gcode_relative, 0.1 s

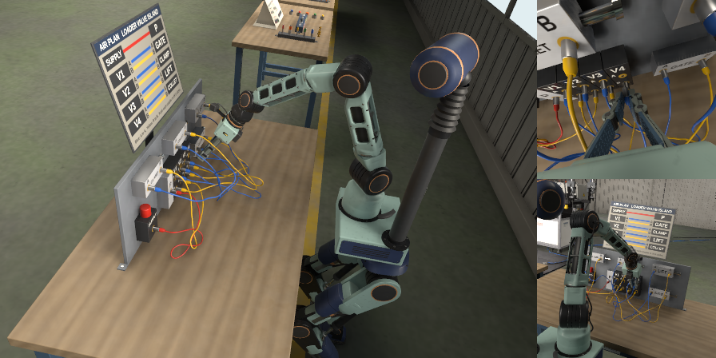R 605 -59 134, 55 0 -83, 0 -100 0, 12. Base. Camera 274 1144 955, 6 -81 -59, -98 -15 11

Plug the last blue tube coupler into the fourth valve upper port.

G91 G1 X2.2 Y-0.3 Z0.0 A-0.3 B0.0 C-0.5 S0.0
